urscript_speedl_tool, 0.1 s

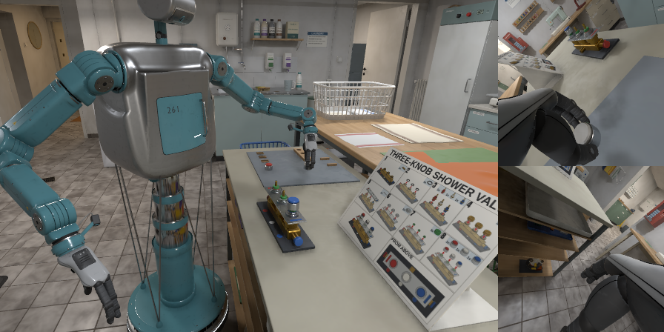R -337 539 526, 0 100 0, 80 0 -60, 96, tips 15 -12 123, 21 106 124, 4 106 125. L 269 469 1246, 0 100 0, -5 0 100, 30, tips 15 -24 124, 24 -68 126, 7 -70 125. Base. Camera 1337, 0 36 93, 100 -1 0

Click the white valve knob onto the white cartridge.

speedl(in_tool([0.000, 0.000, 0.000, 0.00, 0.00, 0.00]), a=5) # right
rq_move(0) # right
set_thumb([0.000, 0.000, 0.000]) # right
set_index([0.000, 0.000, 0.000]) # right
set_middle([0.000, 0.000, 0.000]) # right
speedl(in_tool([0.082, -0.180, -0.129, 0.00, 0.00, 0.00]), a=5) # left
rq_move(215) # left
set_thumb([0.000, 0.000, 0.000]) # left
set_index([0.000, 0.000, 0.000]) # left
set_middle([0.000, 0.000, 0.000]) # left
set_base([0.000, 0.000, 0.00])
